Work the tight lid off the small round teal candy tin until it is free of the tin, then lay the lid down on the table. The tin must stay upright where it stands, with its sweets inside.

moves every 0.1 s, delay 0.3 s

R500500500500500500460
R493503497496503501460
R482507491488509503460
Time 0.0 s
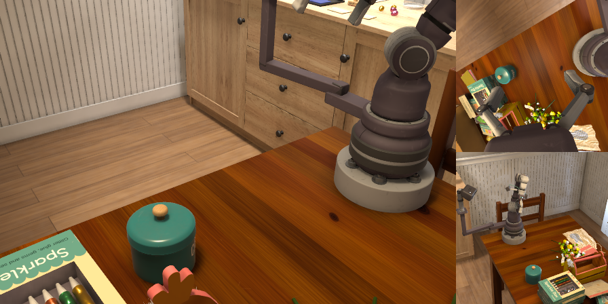C531 R531539411464592513585527545092e590513421

R466513483479517504460
R452520476470525504460
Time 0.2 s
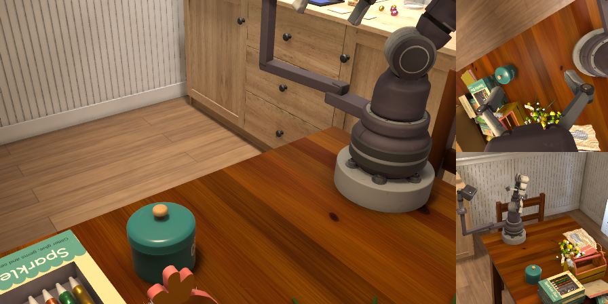C531 R531539411464592513585527545092e590513421

R444527470466531503465
R442533467465535501500
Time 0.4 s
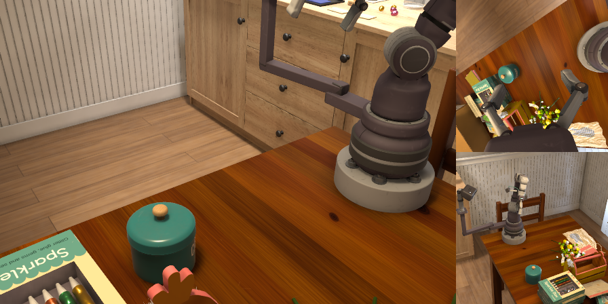C531 R528540409463592508587532538081e588512421

R444538465466537499500
R446543465467539497500
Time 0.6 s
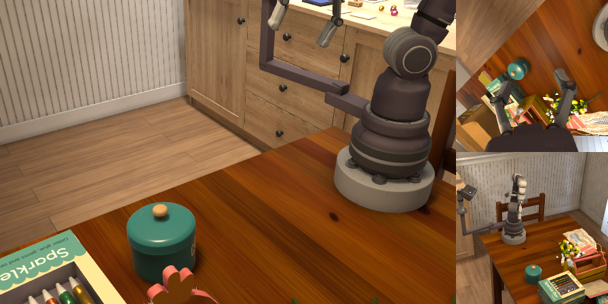C531 R520543405461592498590538519064e583510424

R449547465469539495500
R453551465471539495500
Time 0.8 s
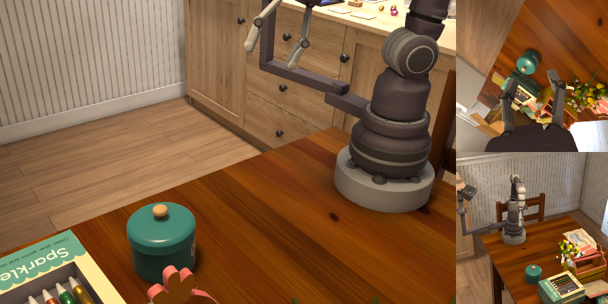C531 R510549400460591488592540493045e575508425

R457554466473539495500
R461557467475538495500
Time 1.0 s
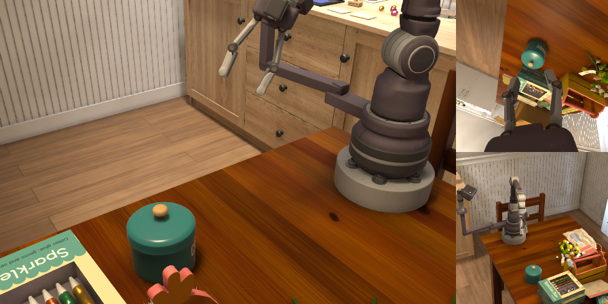C531 R501556394458589480588534467042e566508424

R468554471478534496500
R476546477482528497500
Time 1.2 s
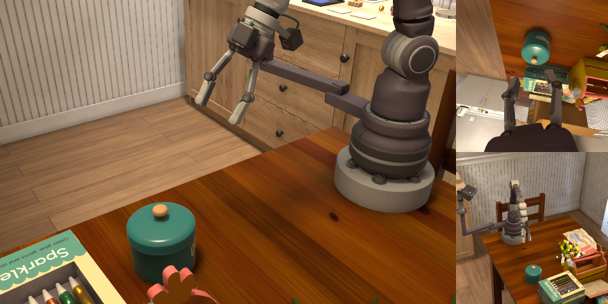C531 R493565388456587476579524444042e557509422

R485532484488519498500
R492518492
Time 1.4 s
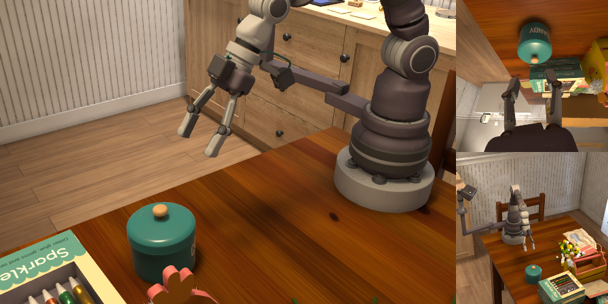C531 R487574383454585474565513425042e548513419

hold
hold
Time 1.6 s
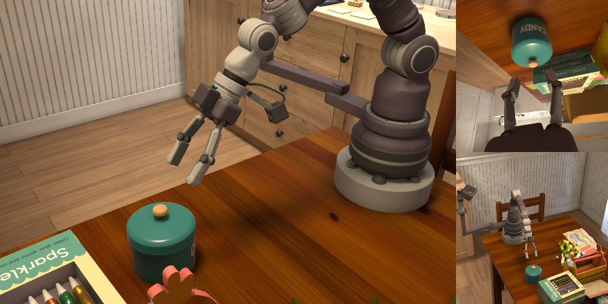C531 R483581379451583473553504415042e542517416

hold
R499501499
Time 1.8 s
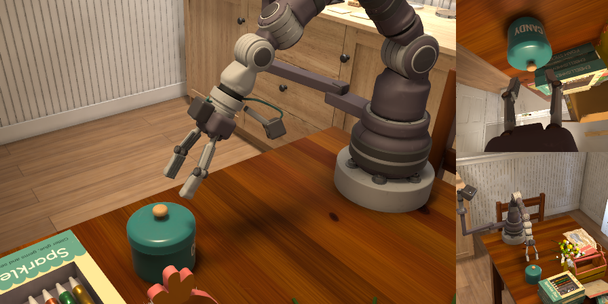C531 R482584378450582473549501413042e539520414

R493508496
R487516494
R484522492
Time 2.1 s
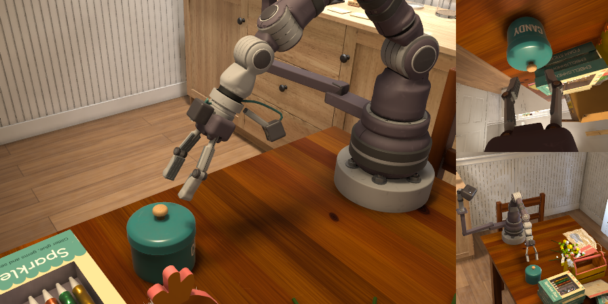C531 R482584378450582473548500412042e539520414

R485522492
R490516494
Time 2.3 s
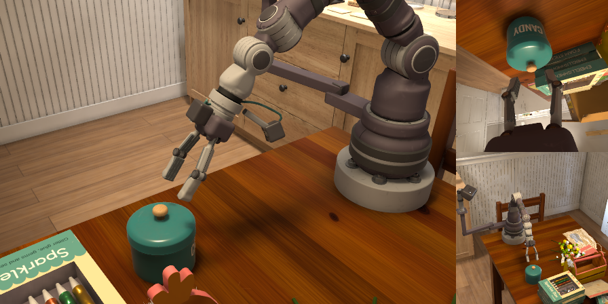C531 R481585378450582473548500412042e538521414

R493510497500500500460
R496505498499500500460
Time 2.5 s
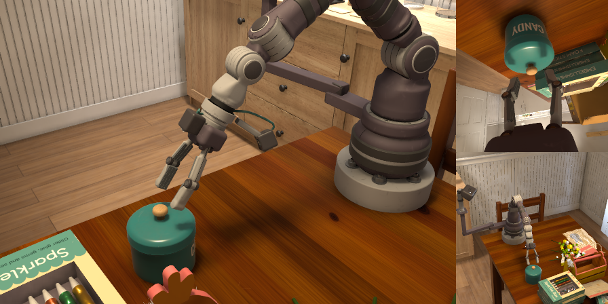C531 R479589376450582473548500412042e535524412

R498503499499500500460
R499502499500500500460
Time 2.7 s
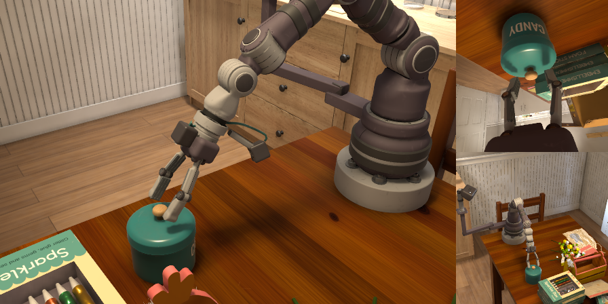C531 R476592375450582473548500412042e533527411

hold
hold
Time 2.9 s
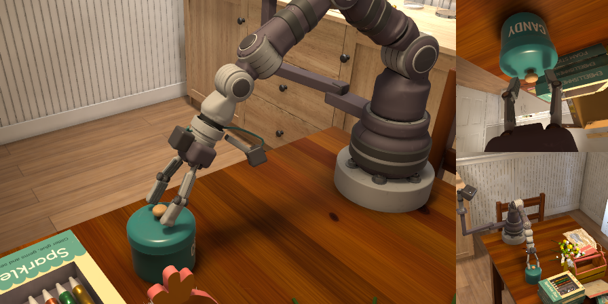C531 R476593375450582473548500412040e532528410

R500500500
hold
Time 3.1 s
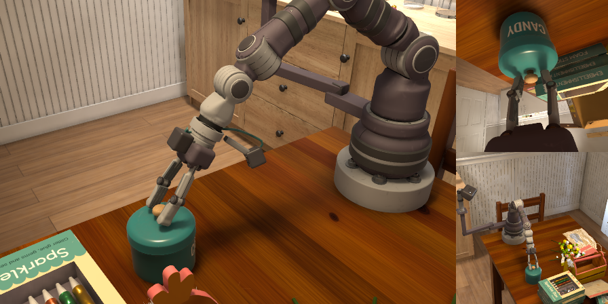C531 R475593375450582472548500412025e532529410

R500499500
R500497500
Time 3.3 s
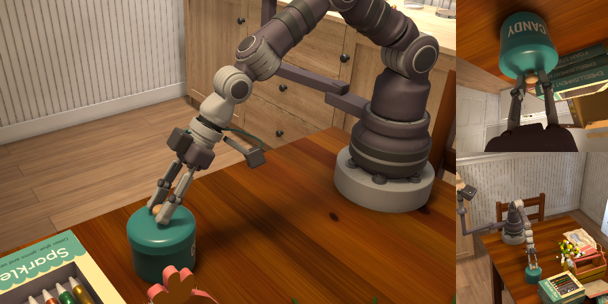C531 R475593375450582473548500412020e532529410

R500494500
R500489500
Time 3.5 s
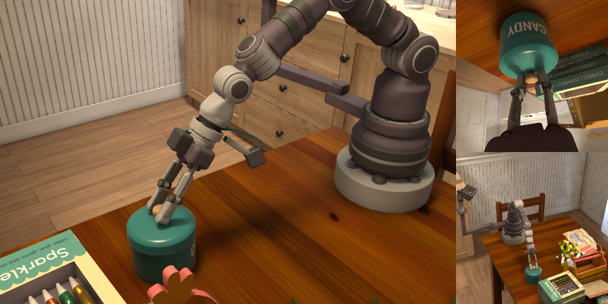C531 R475593375450582473548500412019e532529410

R500485500
R500481500
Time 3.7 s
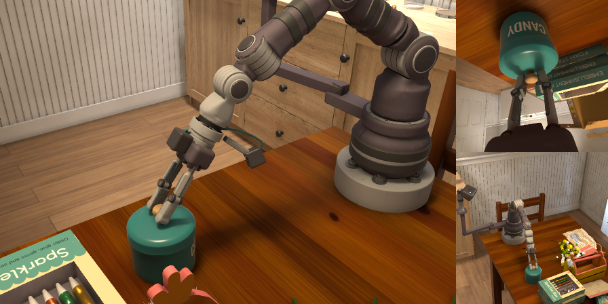C531 R475593375450582473548500412019e532529410

R500480500
R500484500
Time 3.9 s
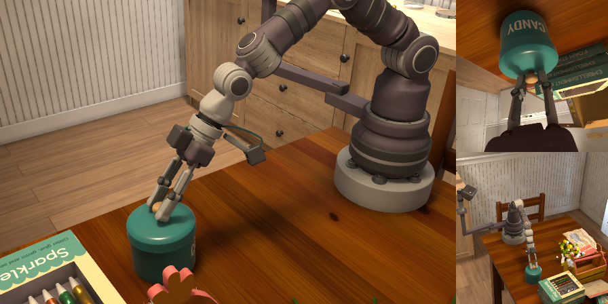C531 R475592375450582473548500412019e533528410

hold
hold
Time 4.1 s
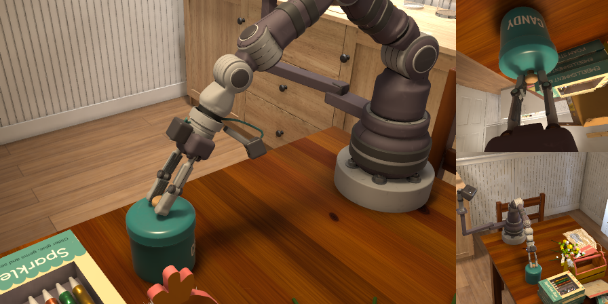C531 R475589375450582473548500412019e534527411

hold
hold
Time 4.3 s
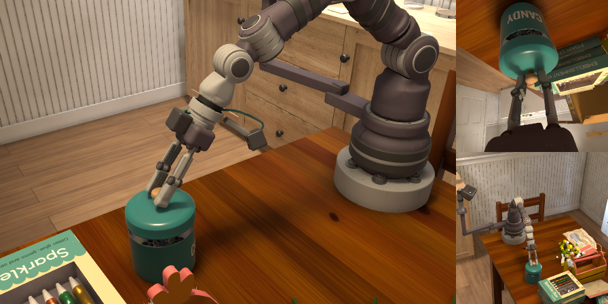C531 R475586375450582473548500412019e535525411

R510499506
R521499512
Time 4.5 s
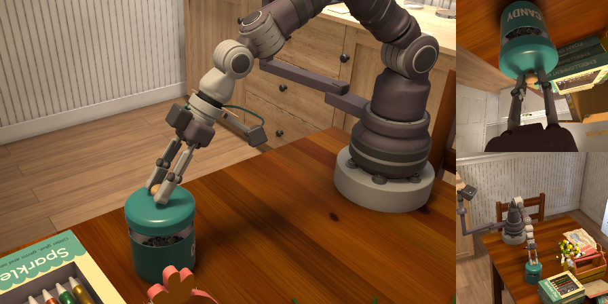C531 R475585375450582473548500412019e535525411

R536498521
R547499526500501500500
R554502531
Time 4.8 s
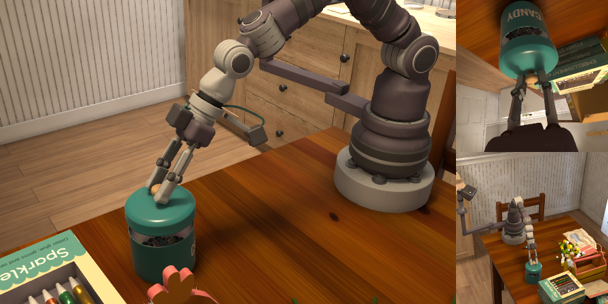C531 R476585375450582473548500412019e535525412

R555508531
R549522528
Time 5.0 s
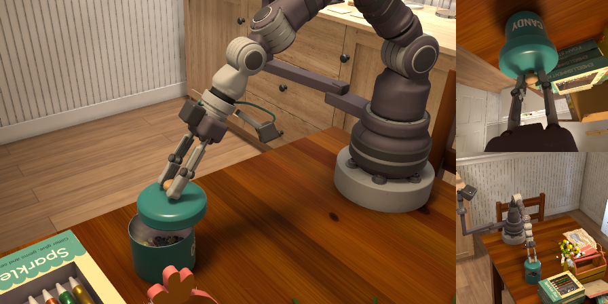C531 R481584378450582473548500412019e538521414

R540536523
R527544515
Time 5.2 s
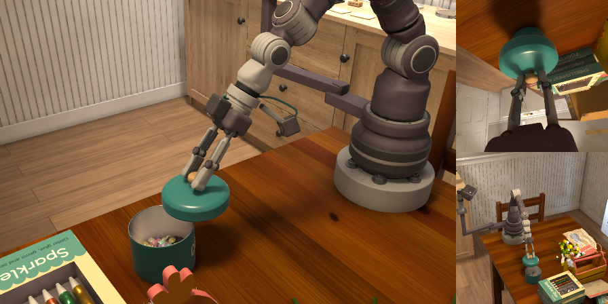C531 R489584383449582473548500412019e544516417

R516545509
R507539504
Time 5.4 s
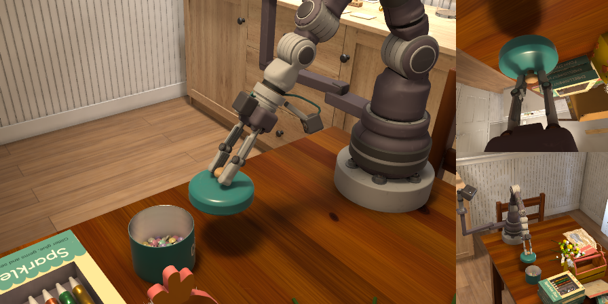C531 R498587388449582473547500412019e549513419

R503532502
R501523500e480518497
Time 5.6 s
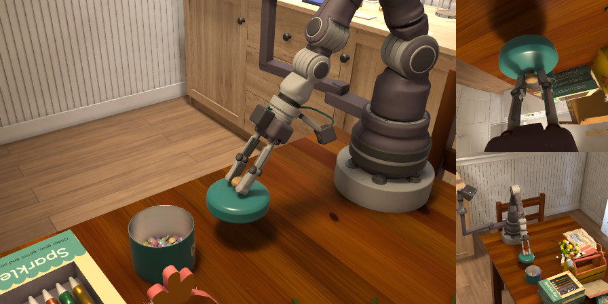C531 R503594391449582473547500412019e546514418

R501515500
R500509500
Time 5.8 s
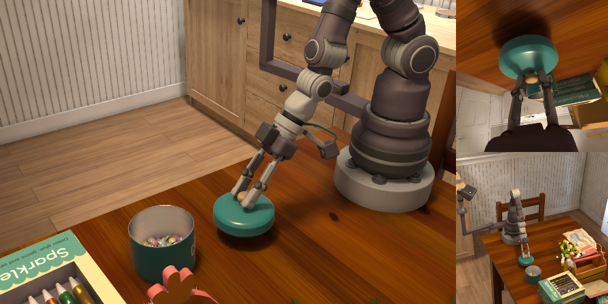C531 R505601392450582473547500412019e541518416

hold
R500502500
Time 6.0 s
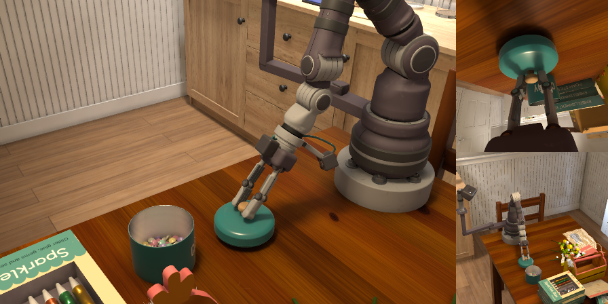C531 R505605392450582473547500412019e537521415

hold
hold
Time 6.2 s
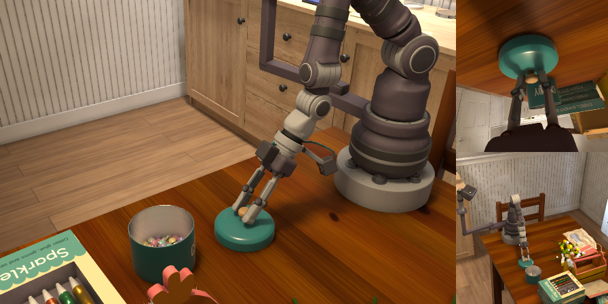C531 R505607392450582473547500412019e536523415

R500501500500500500523
hold
hold
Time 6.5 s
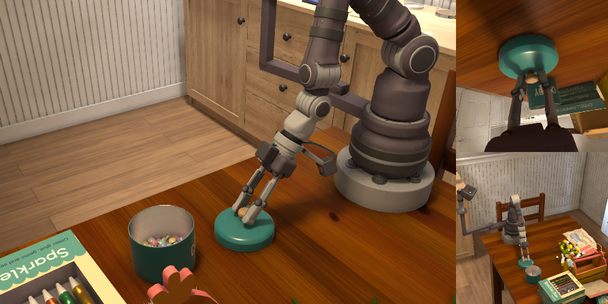C531 R505607392450582473547500412019e536523416

R501498500500500500535
R504491502
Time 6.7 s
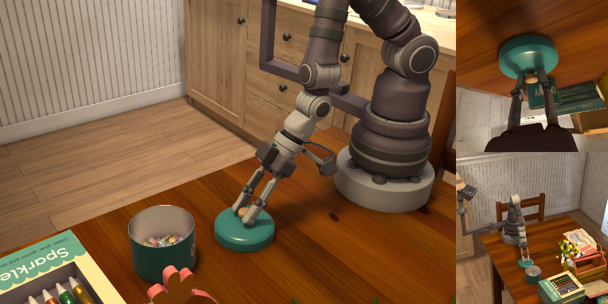C531 R505608392450582473547500412021e536523416

R507482503
R509466505
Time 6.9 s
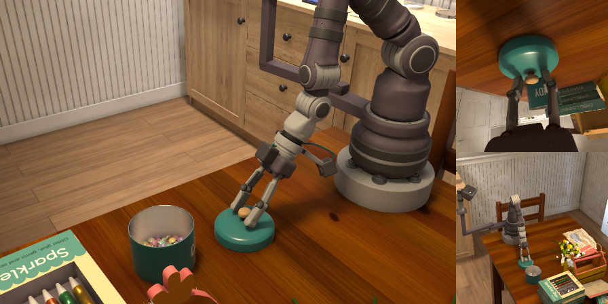C531 R505608392449582473547500412035e535523415

R509454505
R507451504
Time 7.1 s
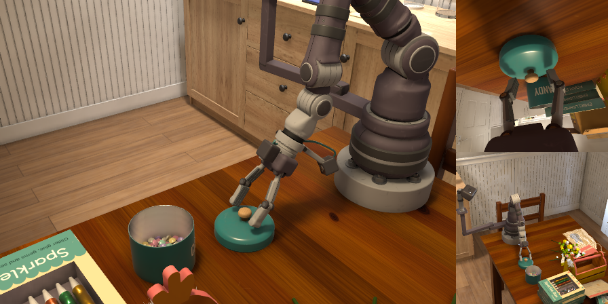C531 R506606392450582473547500412052e536522416

R505456502
R503470501
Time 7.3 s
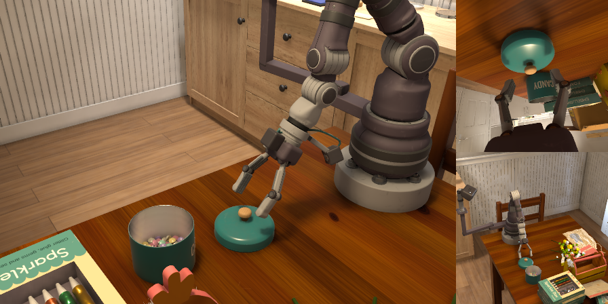C531 R507600393450582473547500412058e540518417

hold
hold
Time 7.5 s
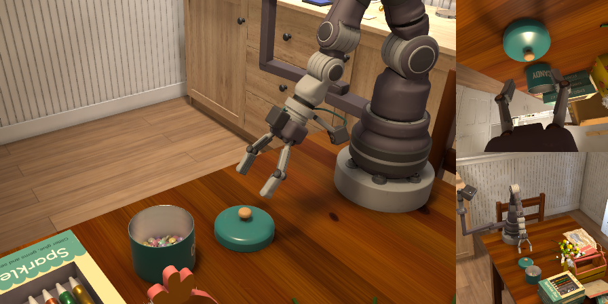C531 R508592393449582473547500412058e549513420

hold
hold
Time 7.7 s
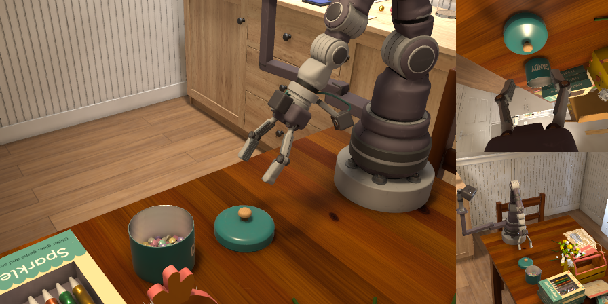C531 R509587394450582473547500412058e556510421

hold
hold
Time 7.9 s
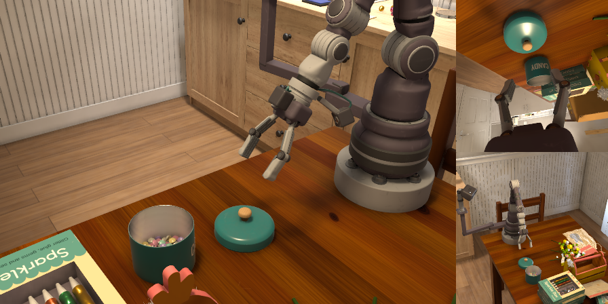C531 R509587394450582473547500412058e557509422

hold
hold
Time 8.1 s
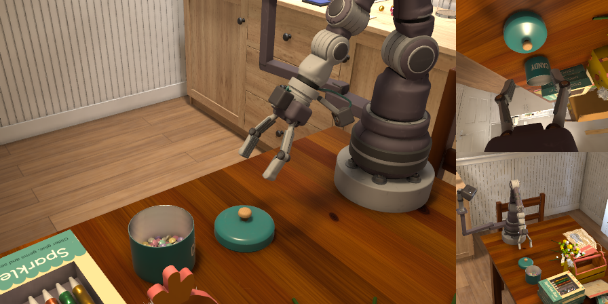C531 R509587394450582473547500412058e557509422

hold
hold
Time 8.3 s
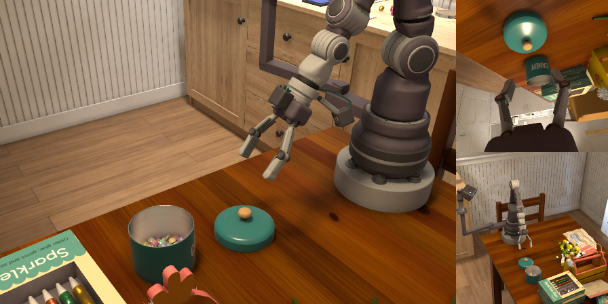C531 R509587394450582473547500412058e557509422

hold
hold
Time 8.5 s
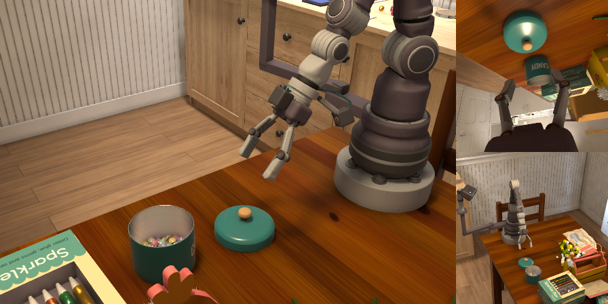C531 R509587394450582473547500412058e557509422

done
